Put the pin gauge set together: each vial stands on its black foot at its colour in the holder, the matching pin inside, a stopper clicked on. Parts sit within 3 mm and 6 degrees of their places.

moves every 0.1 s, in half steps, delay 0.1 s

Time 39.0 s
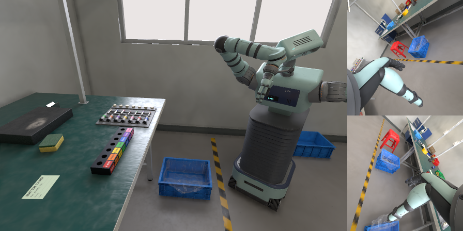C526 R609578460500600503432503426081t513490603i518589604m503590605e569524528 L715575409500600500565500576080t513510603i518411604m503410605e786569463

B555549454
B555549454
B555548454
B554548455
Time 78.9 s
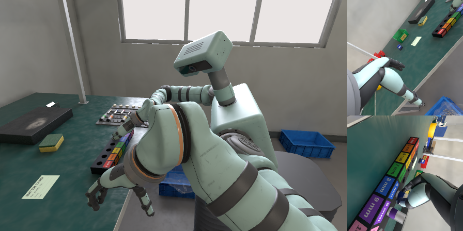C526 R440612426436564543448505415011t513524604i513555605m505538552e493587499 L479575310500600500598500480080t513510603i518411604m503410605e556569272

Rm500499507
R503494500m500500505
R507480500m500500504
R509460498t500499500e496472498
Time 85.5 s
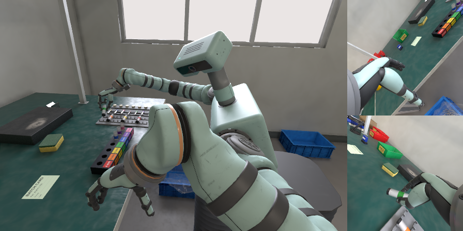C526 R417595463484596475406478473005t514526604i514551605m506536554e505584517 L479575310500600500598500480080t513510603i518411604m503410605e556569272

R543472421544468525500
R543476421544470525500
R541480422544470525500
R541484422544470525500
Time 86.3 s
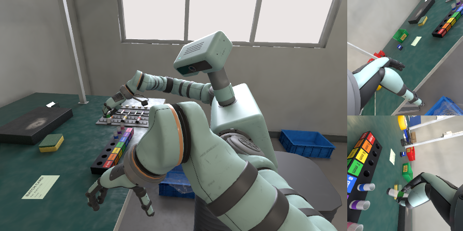C526 R433589429447581525440485421005t514526604i514551605m506537553e495576504 L479575310500600500598500480080t513510603i518411604m503410605e556569272

R537542435538474521500
R528558454528482517500
R518558474516488511500
R508540491
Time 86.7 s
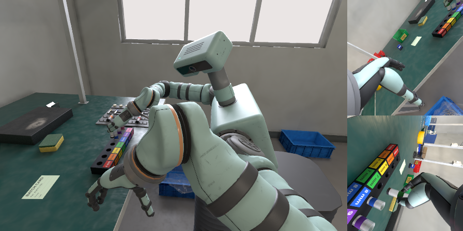C526 R439599416431564534456500410005t514526604i514551605m506537553e490579495 L479575309500600500598500480080t513510603i518411604m503410605e556569272

R504518499
hold
R503498500
hold
hold
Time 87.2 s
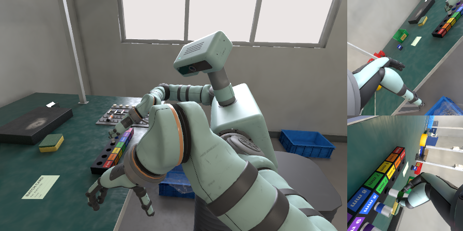C526 R440604416431564533457500410005t514526604i514551605m506537553e490583494 L479575310500600500598500480080t513510603i518411604m503410605e556569272

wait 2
R501496504
hold
Rt503515495
hold
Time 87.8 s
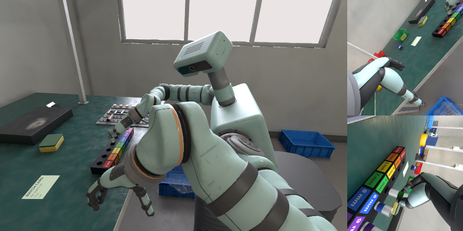C526 R440604416431564533457500410005t514526604i514551605m506537553e490583494 L479575310500600500598500480080t513510603i518411604m503410605e556569272

hold
R500500500497502502500
R497504500495502504500
R500510500
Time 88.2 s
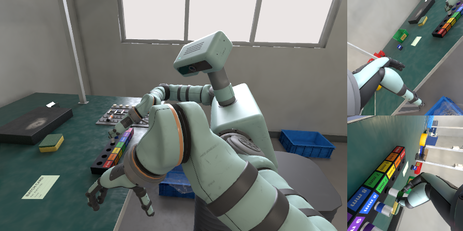C526 R439604416430564533456499410005t515526604i514550605m506537553e490584494 L479575310500600500598500480080t513510603i518411604m503410605e556569272

R503518500
R503522500
R501522502
R503520500
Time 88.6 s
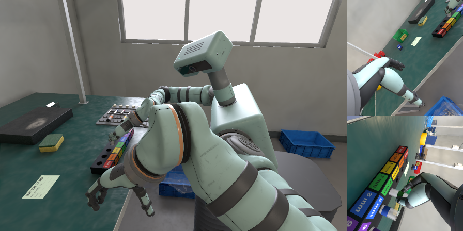C526 R439609416430563533456498410005t515526604i514550605m506537553e491588495 L479575310500600500598500480080t513510603i518411604m503410605e556569272

R503514500e503506500
hold
hold
hold
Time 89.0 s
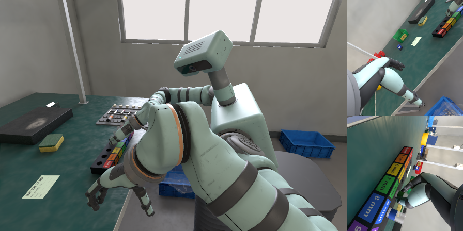C526 R439612416430563533456498410005t515526604i514550605m506537553e491588495 L479575310500600500598500480080t513510603i518411604m503410605e556569272

R501498502
hold
hold
Rt500508498i500492497
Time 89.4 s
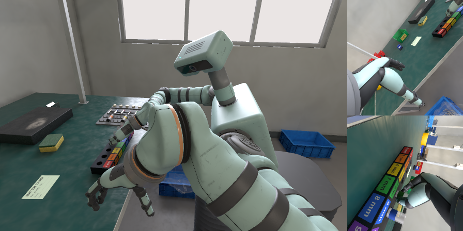C526 R439612416430563533456498410005t515526604i514550605m506537553e491589495 L479575310500600500598500480080t513510603i518411604m503410605e556569272

Rt501500500i500499500
Rt500499500i500501500
Rt501498500i501501500
Rt500498500i500502500
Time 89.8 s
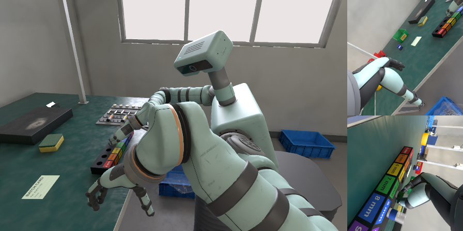C526 R439612416430563533456498410008t515524604i514552606m506537553e491589495 L479575310500600500598500480080t513510603i518411604m503410605e556569272

Rt500497500i500502500
Rt499496500i499506500m500499503
Ri499505500m500500505
Rt498499500m500500505
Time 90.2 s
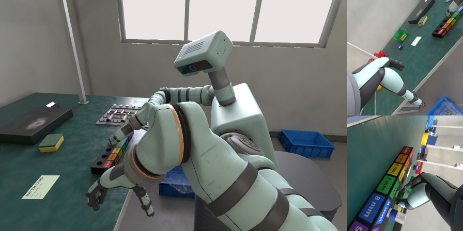C526 R439612416430563533456498410013t514521604i514556606m506537554e491589495 L479575310500600500598500480080t513510603i518411604m503410605e556569272

Rm500500505
R506488501m500500505
R509474498m500500502
R508446507494502499500m500500502
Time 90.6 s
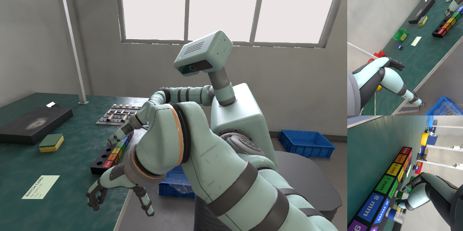C526 R439610416430564533456498410015t513521604i513559606m506537561e491588495 L479575310500600500598500480080t513510603i518411604m503410605e556569272

R505414524485508494500
R502410546475516486500
R497432567464524479500
R493458580458528474500
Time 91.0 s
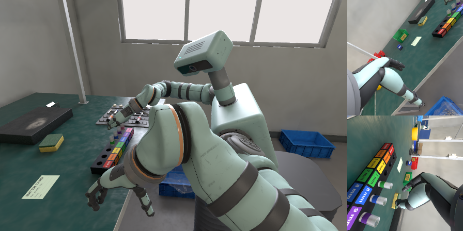C526 R440595422438573528448489415015t513521604i513559606m506537562e492580499 L479575310500600500598500480080t513510603i518411604m503410605e556569272

R492478583455530473500
R492490583456530475500
R493496585456528475500
R495502584455528473500
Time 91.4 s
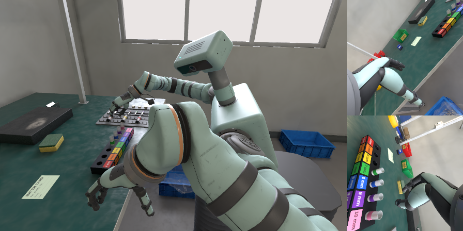C526 R439591440459590512428475436015t513521604i513559606m506537562e501579513 L479575310500600500598500480080t513510603i518411604m503410605e556569272

R495506584455530473500
R492512583456530475500
R494516582456528475500
R495520584456528475500
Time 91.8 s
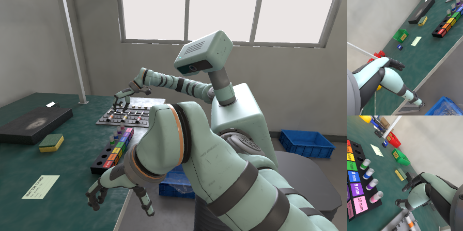C526 R438594457477596486411473463015t513521604i513559606m506537562e514581524 L479575310500600500598500480080t513510603i518411604m503410605e556569272

R495524584458528474500
R494528582458528474500
R494532579456530475500
R497536572458528477500
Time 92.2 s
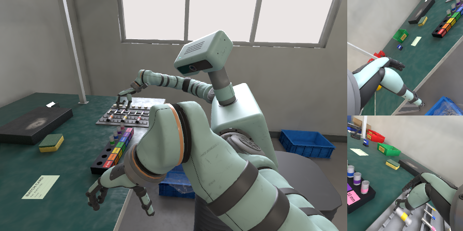C526 R437600475490590458402484491015t513521604i513559606m506537562e525584531 L479575310500600500598500480080t513510603i518411604m503410605e556569272

R498540564463524477500
R497538547472518483500
R500528523484512492500
R500516507495506496500
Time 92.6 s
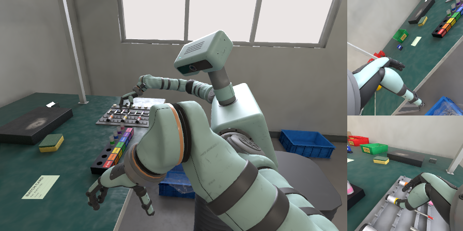C526 R436608486493578437400499509015t513521604i513559606m506537562e532588534 L479575310500600500598500480080t513510603i518411604m503410605e556569272

hold
R502498499
hold
hold
hold
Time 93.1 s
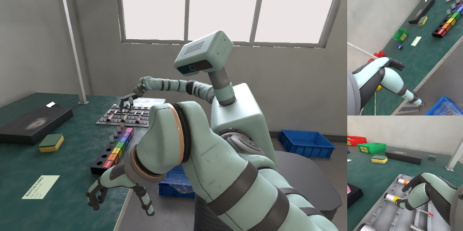C526 R436610486493577437401500511015t513521604i513559606m506537562e532589534 L479575310500600500598500480080t513510603i518411604m503410605e556569272

hold
R503498498
hold
R502496499
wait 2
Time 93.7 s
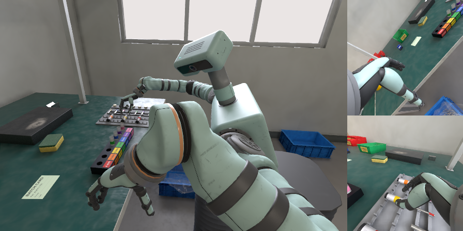C526 R436610486493577437401500511015t513521604i513559606m506537562e532589534 L479575310500600500598500480080t513510603i518411604m503410605e556569272

R501510492497498500500
R499522486
R499526486500498500500
R500522490500498500500
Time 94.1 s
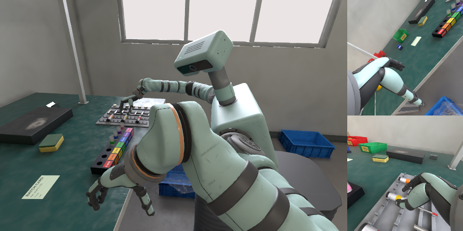C526 R436613484494576436400500510015t513521604i513559606m506537562e531591533 L479575310500600500598500480080t513510603i518411604m503410605e556569272

R501514494
R502508499
R503504500
hold
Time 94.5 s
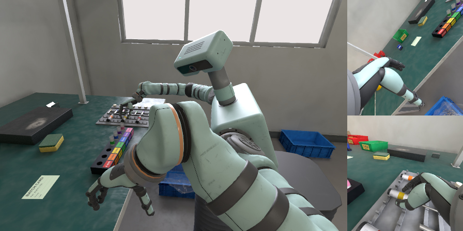C526 R436617483494576436400500509015t513521604i513559606m506537562e531593533 L479575310500600500598500480080t513510603i518411604m503410605e556569272

hold
hold
Rt500504500i500493499
hold
Rt500504500i500494500
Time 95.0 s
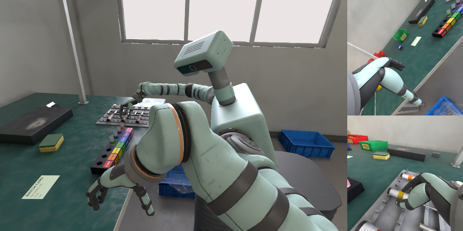C526 R436617483494576436400500509011t513522604i513556605m506537562e531593533 L479575310500600500598500480080t513510603i518411604m503410605e556569272

Rt500504500i500496500
Ri500501500
Rt500502500i500496499
Rt500507498i501490497m500500499
